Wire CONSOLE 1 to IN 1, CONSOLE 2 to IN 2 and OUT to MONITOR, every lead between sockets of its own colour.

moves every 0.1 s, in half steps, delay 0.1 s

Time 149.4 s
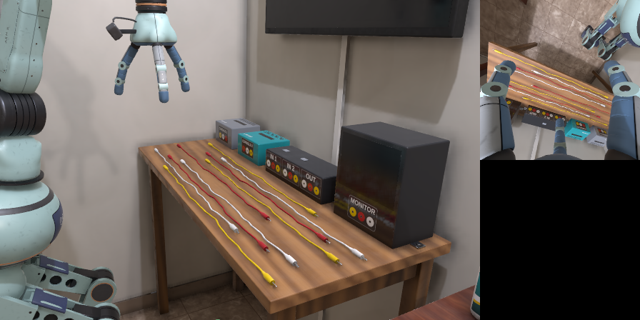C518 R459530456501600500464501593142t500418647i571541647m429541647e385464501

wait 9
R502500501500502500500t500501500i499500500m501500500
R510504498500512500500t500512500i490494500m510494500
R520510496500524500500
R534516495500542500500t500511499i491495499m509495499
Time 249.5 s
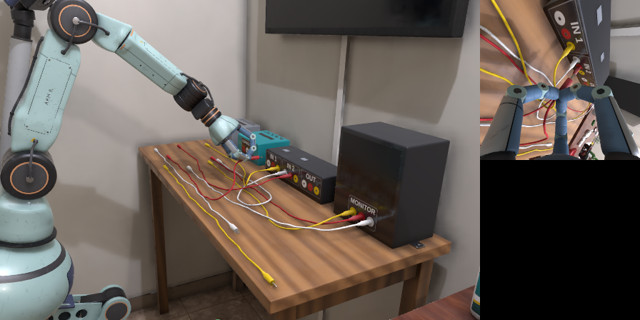C518 R510590527569572490553441440000t500492633i505503630m493507634e404497496

R519544543t500516487
R521542520t500518486i481489482m522484476
R521530511t500515488i484491486m519486480
R515520505t500514490i486491488m518487482
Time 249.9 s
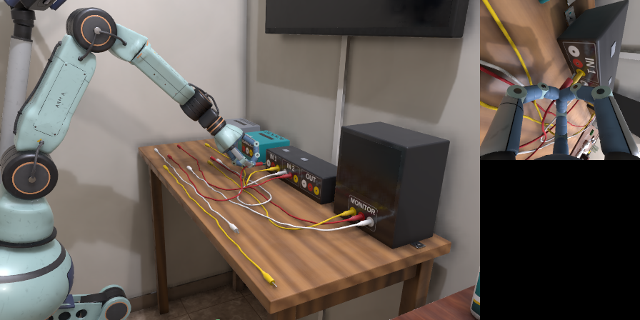C518 R514599536570571493555440442000t500492633i505503630m493507634e412502502

R508510502t500514489
R504502502i485491487
R502500501
hold
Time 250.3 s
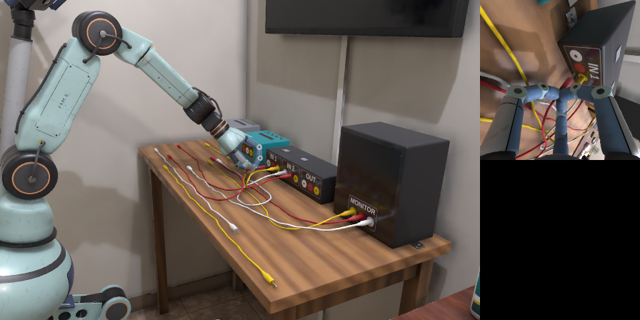C518 R516601537570571493555440442000t500492633i505503630m493507634e415504504

hold
R502500501
R506500501
R508500502
R508498502499500502500
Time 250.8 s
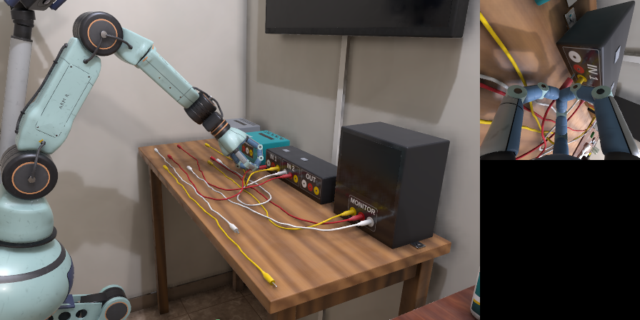C518 R517601537570571493555440442000t500492633i505503630m493507634e415504504

R508498502
R509498505
R509500505
R509500505
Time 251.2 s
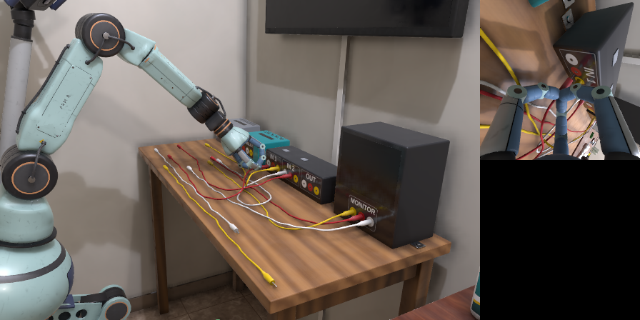C518 R519601538569572493556440442000t500492633i505503630m493507634e416505504

R510500503
R509500505
R507500504
R509500505t500515488i484491486m519486480
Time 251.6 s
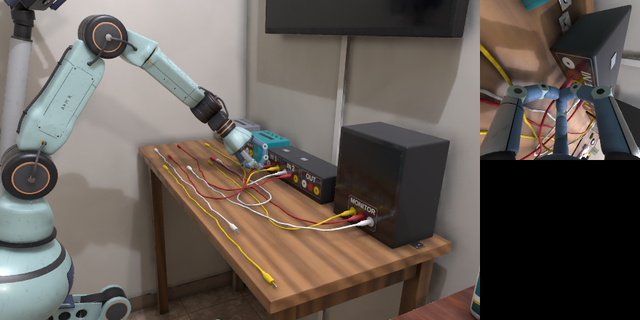C518 R521601538569572492556440442000t500492633i505503630m493507634e418506505

R509500505t500517486i482490483m521485477
Rt500518485i481488481m523484475
R500500500t500519484i480488480m524483473
hold
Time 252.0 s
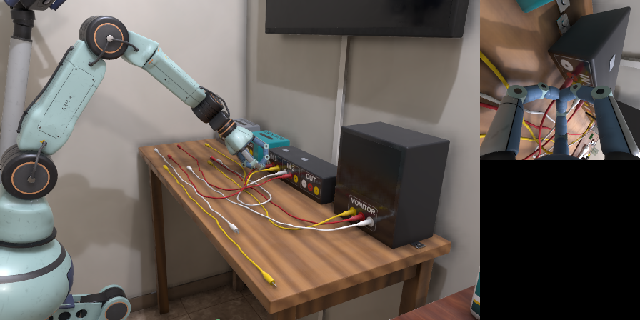C518 R521601539569572492556440442000t500492633i505503630m493507634e418507505

R500500500
Ri480488479
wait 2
Rt500518485i481489481m522484475
R503498499501500494500t500516487i483490485m520485479
R504498502504500488500
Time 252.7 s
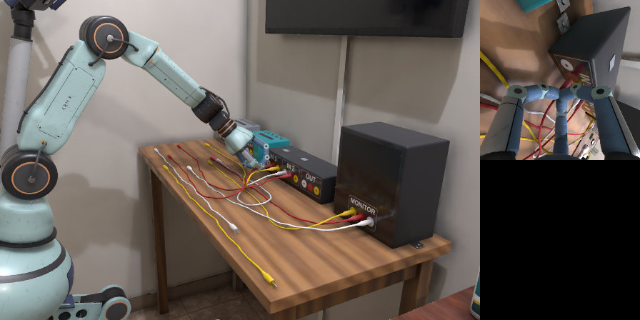C518 R521601539569572493556440442000t500492633i505503630m493507634e418506505

R508500506503498490500t500518485i481489481m522484475
R513500506t500520483i479488478m524483472
R514500507501500498500t500522481i477487475m526482468
R516500508
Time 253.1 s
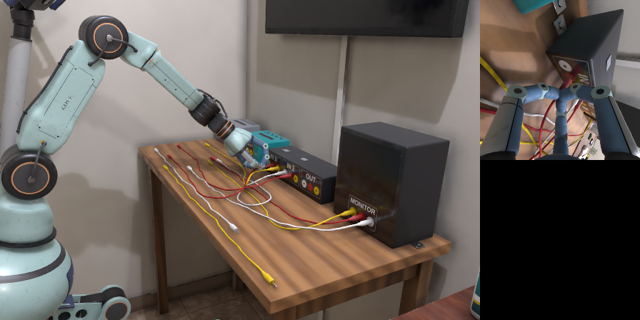C518 R522600539573568494553438442000t500492633i505503631m493507634e418506505

R516500508
R520500510
R523500512
R502502501500500500500
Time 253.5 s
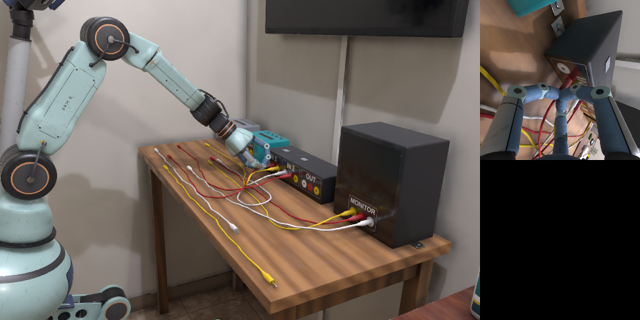C518 R523601539573568494552438441000t500492633i504503630m492507634e419507506

hold
hold
hold
Ri478486475
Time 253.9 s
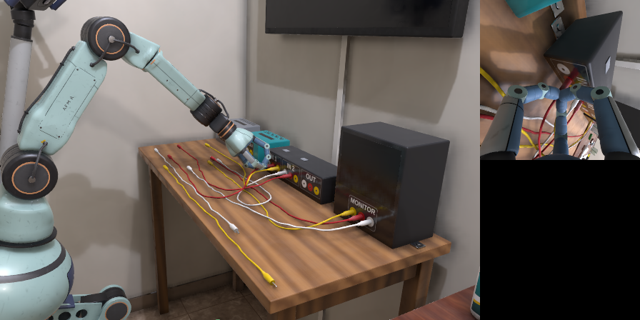C518 R523601540573568493552438441000t500492633i504504631m492507635e419507506

hold
R500500500
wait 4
Rt500518484i481488479m524483472
R502502501t500507492i493495491m511490485
Rt500493499i507503500m496499496
Rt500489501i512506502m491502498
Rt500490501m490503499
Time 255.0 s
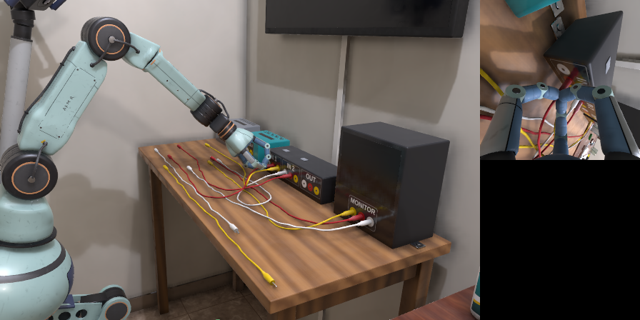C518 R523601540573568493552438441003t500489631i506504629m492507632e419507506

R498500499m490504501
Rm493503501
Ri504502502m495502501
R498500499i504502502
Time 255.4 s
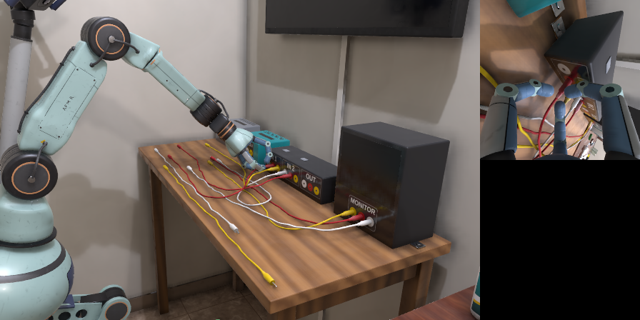C518 R523601540573568494552438441021t500481633i514508631m482510632e419507506

R493500496i505502502
R486496493i504502502m500500501
R480490490i501501500
R477478488i499500500m502499500
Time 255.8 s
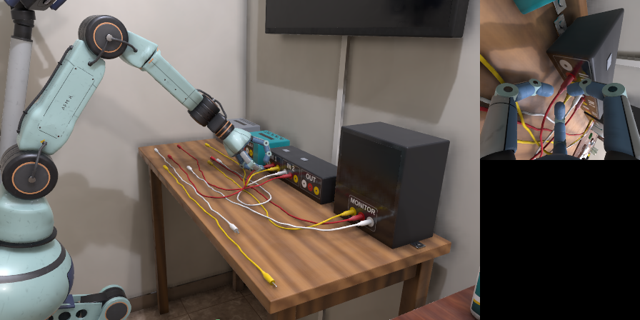C518 R521600539573568494552438441026t500481633i518510633m480511633e418506505

R473462486m503498499
R469454469502510501500
R465454440506524501500m502499500
R467470414511538501500
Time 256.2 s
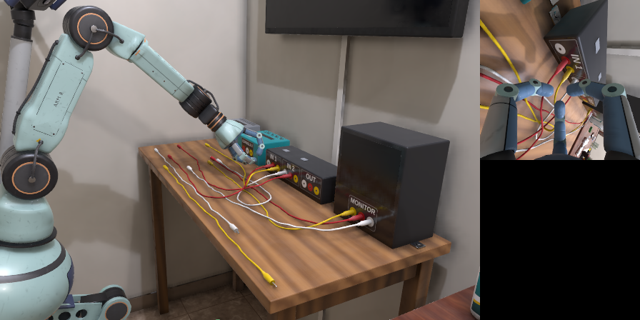C518 R515592533573568491549439438023t500481633i517510633m483510632e411501501

R474490400515548501500
R480504393517554502500
R481508387517558502500
R480508389517558502500
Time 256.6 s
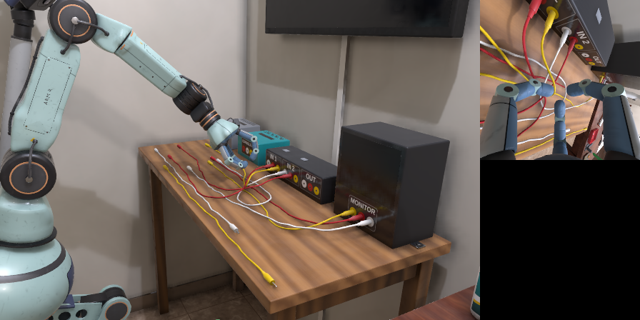C518 R509590511566571474524448418023t500481633i517510633m483509633e404497495

R480506389517556502500
R480506389514556503500
R480508389514558503500
R481508392515558501500
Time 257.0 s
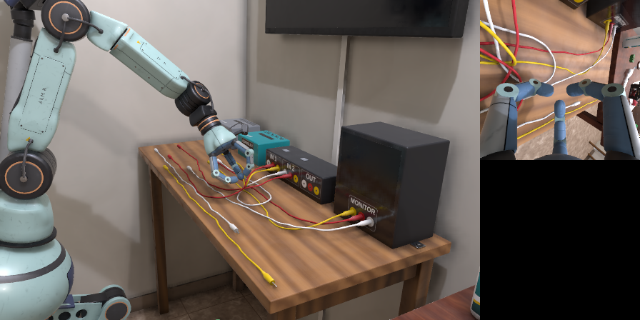C518 R503592486551576459488459409023t500481633i517510633m483509633e402496493

R479508391517556502500
R480516398515552501500
R484528411513544502500
R489536441508530502500
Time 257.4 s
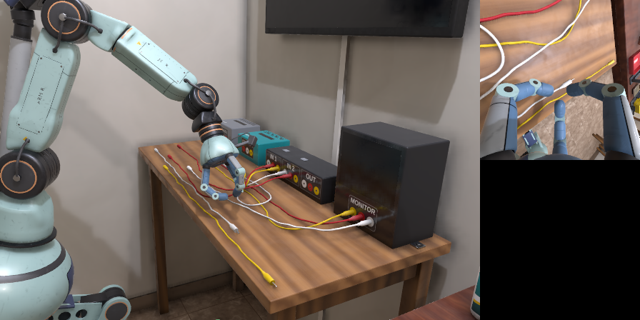C518 R498595463532582452453470417023t500481633i517510633m483509633e405497491

R494538472502514501500
R497528492500504500500
hold
hold
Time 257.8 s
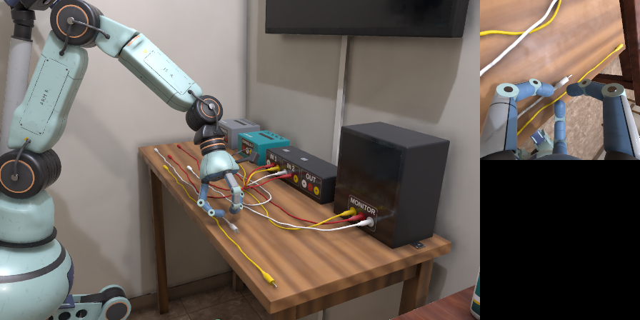C518 R497602457527583452445472421023t500481633i517510633m483509633e410499490

hold
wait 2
R503504499500502500500
R504508496
R505508494
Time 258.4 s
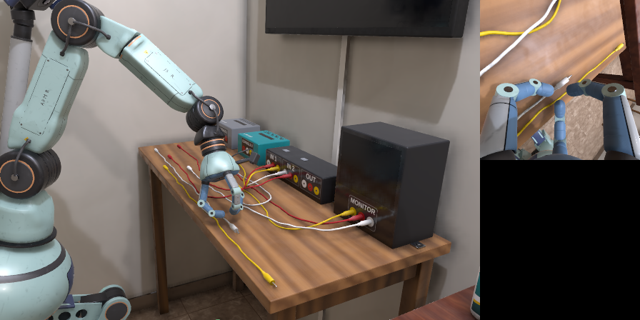C518 R498603457527583452444472422023t500481633i517510633m483509633e411499490

R503508495502502501500
R503510495
R504510496
R504510497
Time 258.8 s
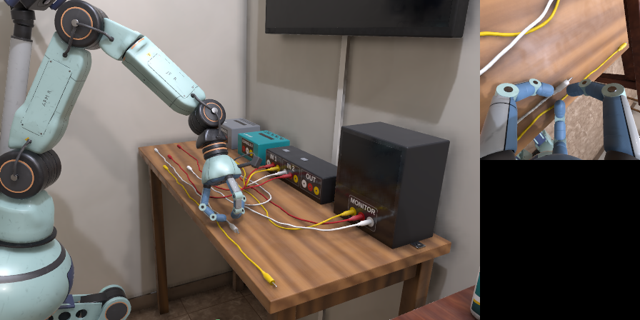C518 R498604456526584452443473422023t500481633i517510633m483509633e413500489

R501510498
R500510500
R500510500
R500510500
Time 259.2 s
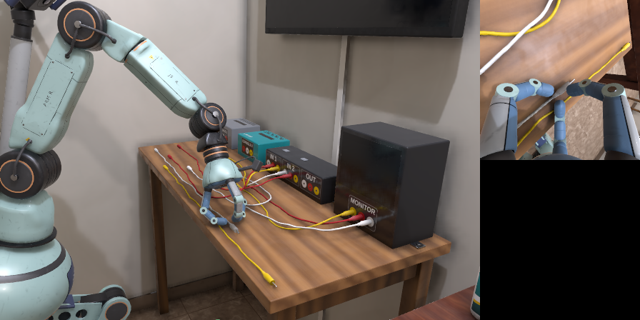C518 R499607456526584452443473422023t500481633i517510633m483509633e414501489

R500512500
R500512500
R500500500
hold
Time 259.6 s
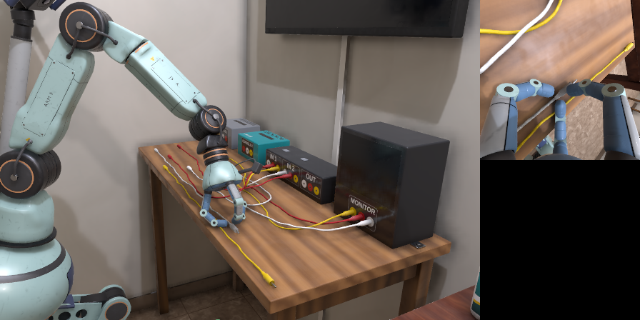C518 R499608456526584452443473422022t500481632i517510633m484510632e415501489

hold
hold
hold
hold
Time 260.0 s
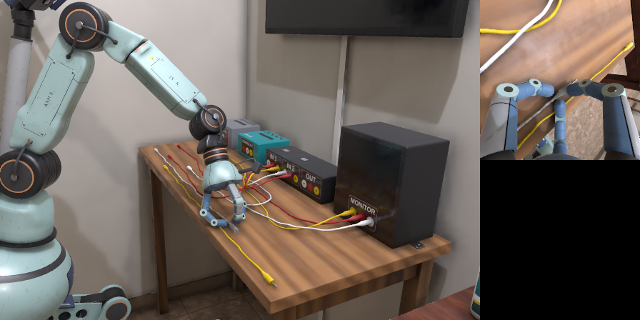C518 R499608456526584452444473422022t500481632i517510633m484510632e415501489

Rt500504500i495497499m504497500
R500504500
Rt500504500m504497500
R500504500t500504500i496497500m504497500
R501506498t500504500i496498500m504497500
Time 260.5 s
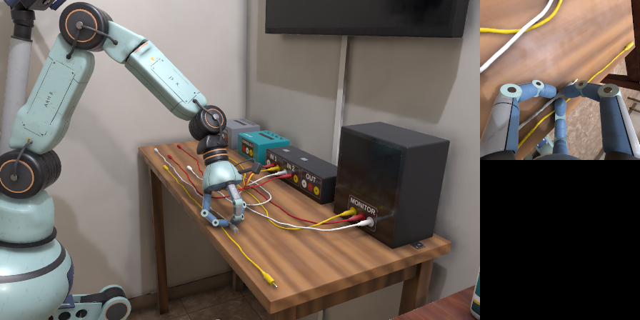C518 R499608456526584452444473422013t500485632i512507632m488508632e415501489

R501506498t500504500i496498500m504497500
R501508498t500504500i500500501m499499500
Rt500504500i500501500m499500500
Rt500504500
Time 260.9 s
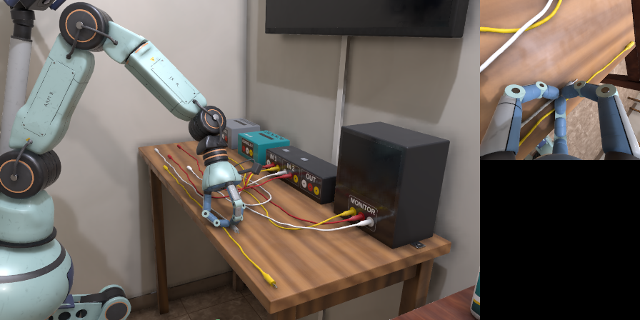C518 R498608456526584452443473422007t500490632i511506632m490506632e415501489

R503508499t500501499i497499499m502498499
Rt500502497i494497497m505496497
Rt500502498
hold
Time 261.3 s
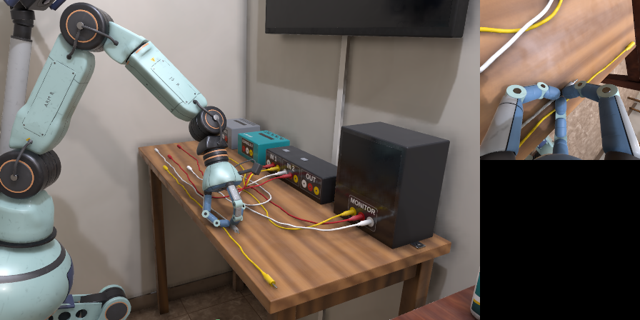C518 R499608456526584452443473422006t500491632i510506631m491507632e416502490

Rt500503498i495497499m505495497
R501506498t500503498i497498499m505495496
R501496498t500504498i497498499m506494496
R501478498499498502500t500505497i496497498m507494495
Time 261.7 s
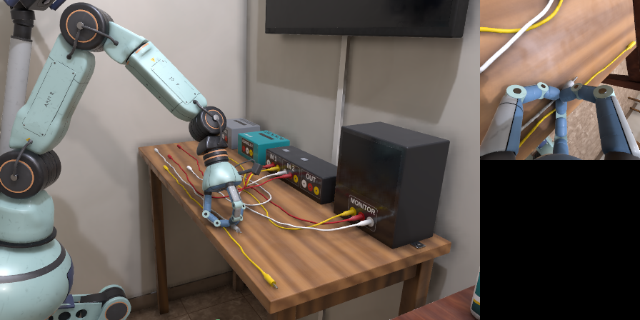C518 R499608456526584452443473422002t500491632i506504629m492507632e416501489

R503460504496486500500t500506496m508493494
R501448512492468503500i495497497m509493493
R502444519488454505500t500507495i494496496m510492492
R504442520487446504500t500508495i493496496
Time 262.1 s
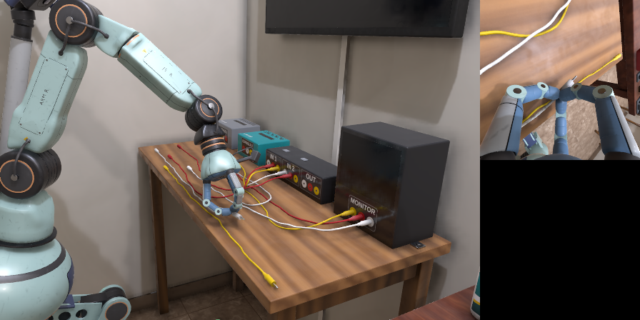C518 R499600458532583453457469415001t500491632i506503630m492507633e410499490

R503442524487442504500t500509494i493496495m511492491
R503444529487442504500i492495494m512491490
R505452543486444506500t500510493i491495494m513491489
R506460564485444504500t500511492i490494493m513490488
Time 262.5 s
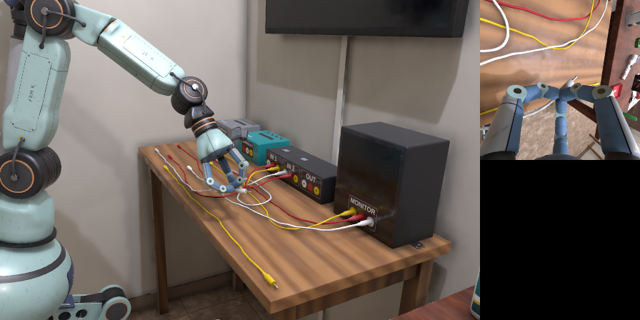C518 R500587464547579462496458409001t500491633i506503630m492507633e397494490

R509474589486446502500i490494492m514490487
R508492614488454501500t500512491i489494491
R509506628491462500500i488493491m515489486
R510514631494468499500
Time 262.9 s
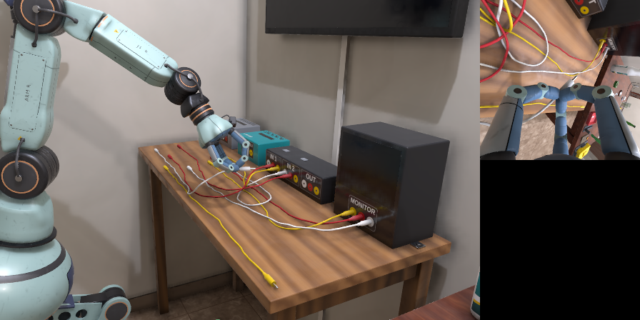C518 R502583485558577473529449419001t500492633i505503630m492507633e391493489

R510520631495470497500t500513490i487492489m516488484
R509520632495472497500
R509520630495472497500t500514489i486492488m518488483
R509520632495472497500
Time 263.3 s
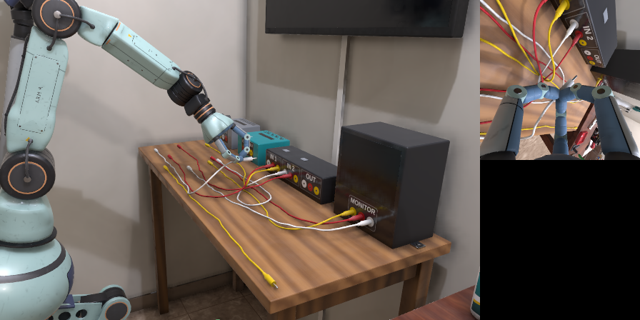C518 R505586513564574482545444430000t500492633i505503630m492506633e397495491

R512524618496474500500t500515488i485491487m519487481
R518532601496478498500
R522542572498486499500t500516487i484490485m520486479
R524546541
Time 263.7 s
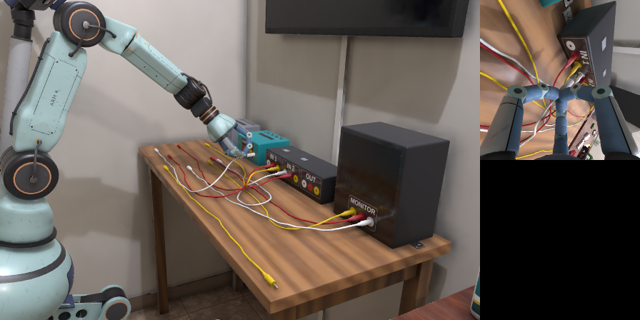C518 R508592538568573490556441442000t500492633i505503630m493507634e406499499

R524542519t500517486i483490484m520486478
R521530508t500514489i486492488m517487482
R515518505
R508508502
